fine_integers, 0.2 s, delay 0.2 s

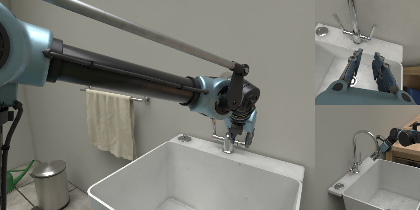R 918 378 991, 38 53 -76, 76 -65 -7, 38. Camera 536 -263 1293, 12 96 -25, 99 -13 -1
91760,37828,99142,-24320,-10795,-8527,3795

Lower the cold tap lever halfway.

97330,43982,98537,-24845,-10416,-7337,3794
